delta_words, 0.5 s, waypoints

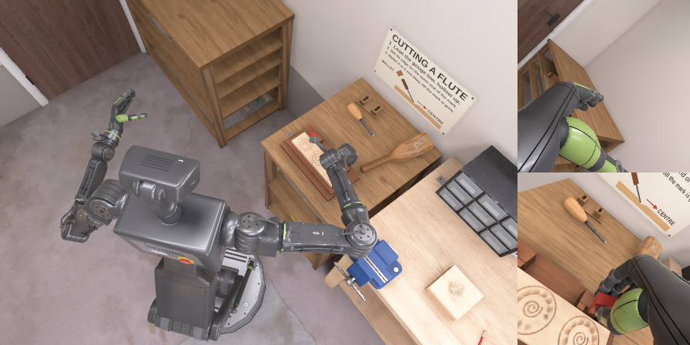R 287 1323 660, -1 100 7, 75 -4 66, 8, tips 10 36 123, 21 57 125, 3 60 126, -12 53 122, -28 55 109. L -491 1181 836, 86 -5 51, 51 10 -85, 96, tips 15 12 123, 21 -106 124, 4 -106 125, -13 -107 122, -28 -104 102. Base. Camera 2278, -2 91 42, 100 2 0

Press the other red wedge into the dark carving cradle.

R left 2 down 6 away 3 close 8t506527488i500482492m501486493r500500500l500500500 L right 0
